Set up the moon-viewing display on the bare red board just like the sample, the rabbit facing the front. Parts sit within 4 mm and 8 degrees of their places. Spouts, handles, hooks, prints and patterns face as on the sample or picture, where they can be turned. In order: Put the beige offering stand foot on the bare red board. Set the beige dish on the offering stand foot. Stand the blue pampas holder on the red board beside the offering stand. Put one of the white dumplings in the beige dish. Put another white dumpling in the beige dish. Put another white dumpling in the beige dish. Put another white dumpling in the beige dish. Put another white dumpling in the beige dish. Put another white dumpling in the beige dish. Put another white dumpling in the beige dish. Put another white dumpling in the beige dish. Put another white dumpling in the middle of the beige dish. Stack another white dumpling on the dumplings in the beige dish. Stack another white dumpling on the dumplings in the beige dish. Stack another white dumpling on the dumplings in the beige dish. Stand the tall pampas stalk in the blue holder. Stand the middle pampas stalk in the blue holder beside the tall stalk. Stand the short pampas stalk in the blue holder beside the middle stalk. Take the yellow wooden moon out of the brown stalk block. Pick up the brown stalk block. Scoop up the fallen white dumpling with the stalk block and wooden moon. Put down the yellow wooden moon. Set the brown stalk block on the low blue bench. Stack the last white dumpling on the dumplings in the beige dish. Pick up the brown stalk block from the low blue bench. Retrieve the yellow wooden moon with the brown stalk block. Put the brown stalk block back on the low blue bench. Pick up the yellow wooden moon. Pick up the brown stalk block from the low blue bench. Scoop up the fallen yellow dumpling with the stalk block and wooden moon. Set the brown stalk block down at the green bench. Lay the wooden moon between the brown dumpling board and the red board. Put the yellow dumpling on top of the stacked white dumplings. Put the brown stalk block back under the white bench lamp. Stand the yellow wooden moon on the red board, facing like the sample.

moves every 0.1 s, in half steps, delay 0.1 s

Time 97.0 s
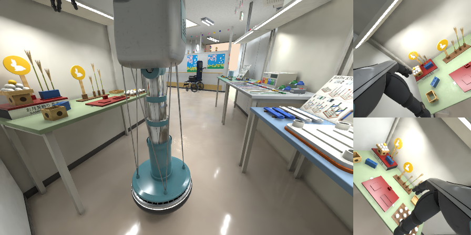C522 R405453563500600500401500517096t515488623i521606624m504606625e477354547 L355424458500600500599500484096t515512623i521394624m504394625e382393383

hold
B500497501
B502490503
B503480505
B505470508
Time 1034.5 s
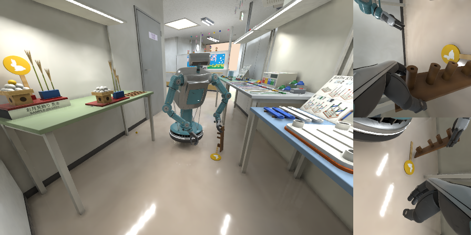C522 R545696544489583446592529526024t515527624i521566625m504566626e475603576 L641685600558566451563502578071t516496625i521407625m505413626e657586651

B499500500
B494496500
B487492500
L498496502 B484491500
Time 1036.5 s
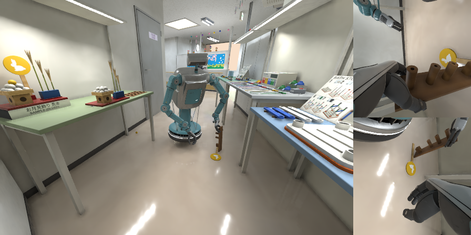C522 R540696547489583446592529526024t515527624i521566625m504566626e470603579 L637687604556566450565502576070t515495625i521407625m504414625e652587654

L478500506
L478500506
L479498504
L481498504t502477498i498522500m500501500
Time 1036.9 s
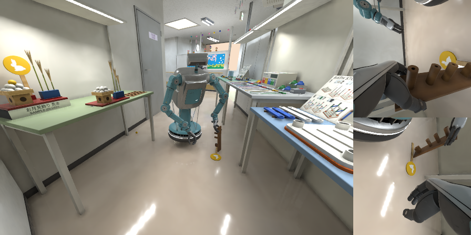C522 R540696547489583446592529526024t515527624i521566625m504566626e470603579 L633687606557566450565502576070t515495625i521407625m504414625e650588655

L479498502
L479500502
L478500500
L480498500
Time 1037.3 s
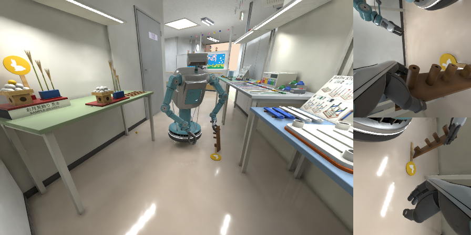C522 R540696547489583446592529526024t515527624i521566625m504566626e470603579 L629687606557566450565502576070t515495625i521407625m504414625e649589655

L480498498
L480498498t502479499i499521500
L478498496
L478498496
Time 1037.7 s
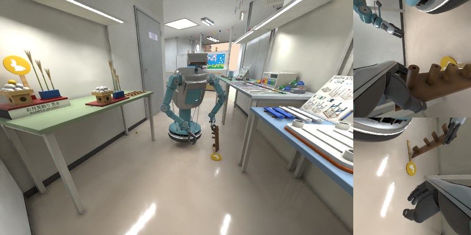C522 R540696547489583446592529526024t515527624i521566625m504566626e470603579 L624687606557566450565502576070t516495625i521407625m504414625e647591655

L481500494
L481500494
L481498494
L481498492
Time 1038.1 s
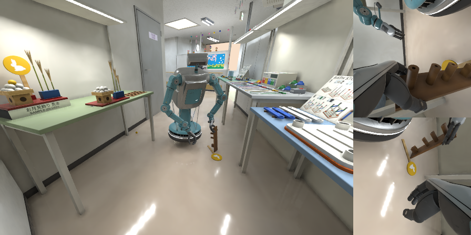C522 R540696547489583446592529526024t515527624i521566625m504566626e470603579 L620687605557566450565502576070t516496625i521407625m504414625e645592655

L482498490t500479499i499520500m500500501
L482498490
L482498490e492508488
L482500490
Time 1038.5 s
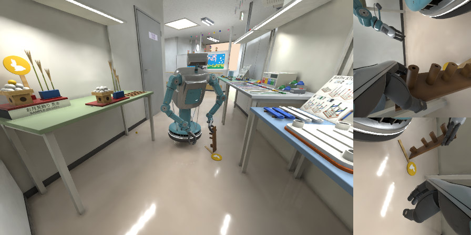C522 R540696547489583446592529526024t515527624i521566625m504566626e470603579 L616687603557566450565502576070t516496625i521407625m504414626e644593654

L482500490
L481498492
L482498490
L482498490
